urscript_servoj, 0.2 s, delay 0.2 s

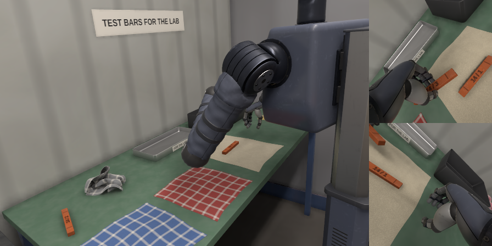R joints 12 50 -27 117 38 -64 21, 479 -252 68, -1 -1 -100, 95 32 -1, 36, tips 15 21 124, 21 72 126, 4 72 126, -12 73 122, -28 75 109. L joints 32 11 -47 105 12 -100 49, 489 28 84, -18 -2 -98, -98 0 18, 15, tips 15 -31 125, 21 -61 125, 4 -60 126, -12 -59 121, -28 -58 109. Torso joints 759. Base. Camera -385 728 530, 79 -52 -31, -57 -81 -9
servoj([0.2095, 0.8812, -0.4655, 2.0415, 0.6687, -1.1156, 0.3636]) # right
rq_move(159) # right
set_thumb([0.015, 0.021, 0.124]) # right
set_index([0.021, 0.072, 0.126]) # right
set_middle([0.004, 0.072, 0.126]) # right
set_ring([-0.012, 0.073, 0.122]) # right
set_little([-0.028, 0.075, 0.109]) # right
servoj([0.5519, 0.1992, -0.8156, 1.8403, 0.2092, -1.7380, 0.8633]) # left
rq_move(215) # left
set_thumb([0.015, -0.031, 0.125]) # left
set_index([0.021, -0.061, 0.125]) # left
set_middle([0.004, -0.060, 0.126]) # left
set_ring([-0.012, -0.059, 0.121]) # left
set_little([-0.028, -0.058, 0.109]) # left
set_torso([0.759])
set_base([0.000, 0.000, 0.0000])

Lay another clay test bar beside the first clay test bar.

servoj([0.4218, 0.8876, -0.5159, 1.8107, 1.0049, -1.0701, -0.0514]) # right
servoj([0.7139, 0.0980, -0.9652, 1.5884, 0.3733, -1.7373, 1.0984]) # left
rq_move(255) # left
set_thumb([0.014, -0.049, 0.119]) # left
set_index([0.020, -0.053, 0.122]) # left
set_middle([0.004, -0.053, 0.123]) # left
set_ring([-0.012, -0.056, 0.120]) # left
set_base([0.000, 0.000, -0.0005])
